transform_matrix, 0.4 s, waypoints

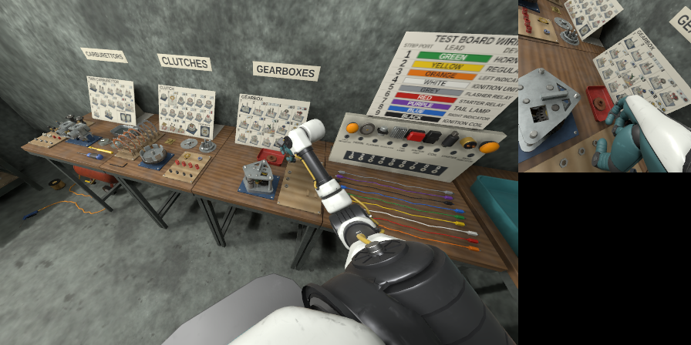R 528 -435 166, 0 0 -100, 99 -10 0, 14, tips 18 26 106, 17 68 107, 6 43 75, -10 40 66, -22 39 59. Base. Head -29 46. Camera 63 -44 688, 61 -33 -72, -48 -88 0
matrix: 0.101 0.995 -0.003 0.528 0.995 -0.101 0.001 -0.435 0.001 -0.003 -1.000 0.166; gripper: 0.014; thumb: 0.018 0.026 0.106; index: 0.017 0.068 0.107; middle: 0.006 0.043 0.075; ring: -0.010 0.040 0.066; little: -0.022 0.039 0.059
base: 0.000 0.000 0.000
head: -0.499 0.801

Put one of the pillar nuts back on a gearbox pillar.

matrix: 0.321 0.947 -0.005 0.518 0.947 -0.321 -0.002 -0.464 -0.003 -0.004 -1.000 0.136; gripper: 0.015; thumb: 0.018 0.025 0.106; index: 0.017 0.069 0.107; middle: 0.006 0.043 0.074; little: -0.021 0.039 0.060
